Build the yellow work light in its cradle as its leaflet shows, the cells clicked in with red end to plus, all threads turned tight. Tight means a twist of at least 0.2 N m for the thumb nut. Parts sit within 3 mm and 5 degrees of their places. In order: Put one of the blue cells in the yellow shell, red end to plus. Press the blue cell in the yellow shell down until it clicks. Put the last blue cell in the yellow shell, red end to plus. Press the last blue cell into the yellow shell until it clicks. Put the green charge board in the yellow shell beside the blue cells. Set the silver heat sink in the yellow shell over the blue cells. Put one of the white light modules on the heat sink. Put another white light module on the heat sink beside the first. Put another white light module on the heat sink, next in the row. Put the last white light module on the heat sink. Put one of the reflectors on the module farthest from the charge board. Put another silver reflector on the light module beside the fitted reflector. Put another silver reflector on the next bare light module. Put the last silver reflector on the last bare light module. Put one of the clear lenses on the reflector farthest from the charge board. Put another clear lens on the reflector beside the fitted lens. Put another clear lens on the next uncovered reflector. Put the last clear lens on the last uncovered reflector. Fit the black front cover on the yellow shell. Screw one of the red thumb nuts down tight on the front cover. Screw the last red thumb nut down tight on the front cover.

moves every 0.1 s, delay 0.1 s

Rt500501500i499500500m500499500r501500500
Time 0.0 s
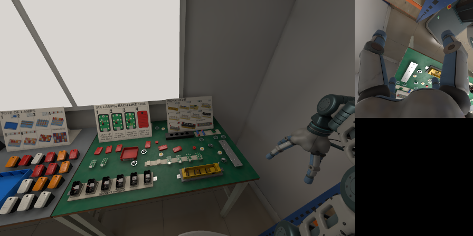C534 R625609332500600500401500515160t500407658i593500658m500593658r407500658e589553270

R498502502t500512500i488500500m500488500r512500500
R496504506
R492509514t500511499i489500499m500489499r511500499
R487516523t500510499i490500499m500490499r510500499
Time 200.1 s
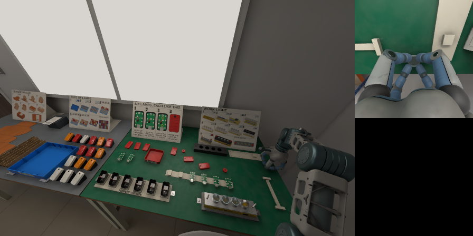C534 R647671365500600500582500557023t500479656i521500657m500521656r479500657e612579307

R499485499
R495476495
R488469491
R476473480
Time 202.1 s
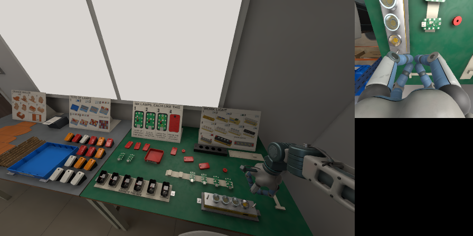C534 R592648319500600501582499557012t500485658i514500658m500516657r486500658e586553253

Rt500505500i495500500m500495500r506500500
Rt500505500i495500500m500495500
Rt500488500i513500500m500511500r487500500
Rt500480499i520500499m500519499r480500499
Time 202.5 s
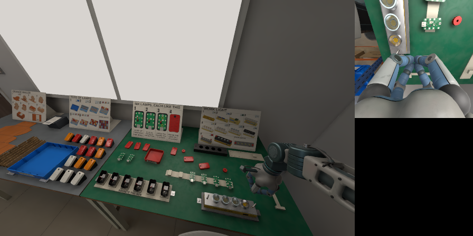C534 R592648319501600501582499557005t500488659i511500659m500513658r489500659e586552253

Rt500481499
hold
Rt500497500
hold
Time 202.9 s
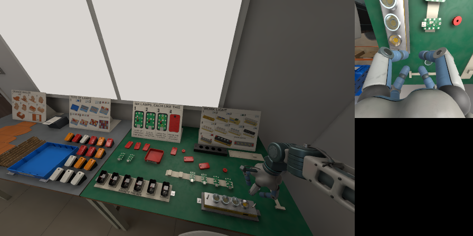C534 R592648319501600501582499557044t500468658i531500658m500531657r469500658e586552253

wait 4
R503503502
R507506505
R514512510
R520518515
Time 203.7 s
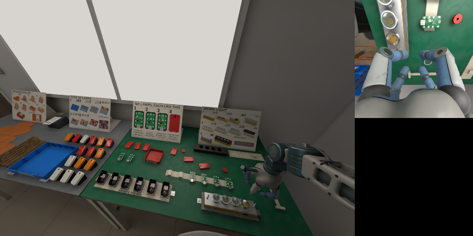C534 R594649320500600501582499557044t500469658i531500658m500532657r469500658e586553254

R525523519
R528526521500500500500
R527524520
R523521517
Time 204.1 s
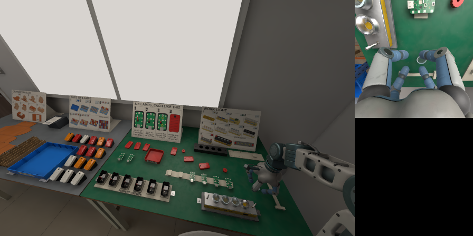C534 R605659328500600500582500557044t500469658i531500658m500532657r469500658e590554267

R517514512
R510509507
R504504504
hold
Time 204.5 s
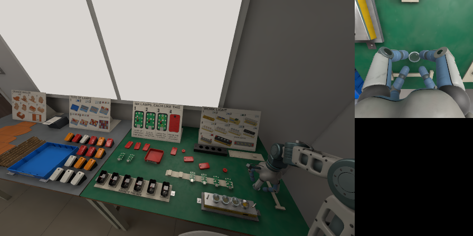C534 R611665333500600500582500558044t500469658i531500658m500532657r469500658e593557277

hold
hold
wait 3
R501502500
R501506500499500500500
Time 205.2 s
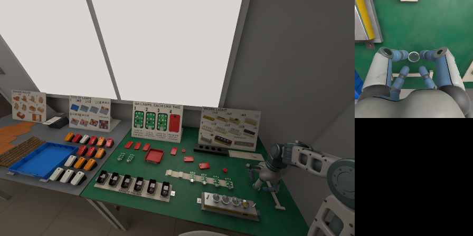C534 R611665333500600501582499557044t500469658i531500658m500532657r469500658e593557277

R500510500
R499513501
R500512500
R500508500
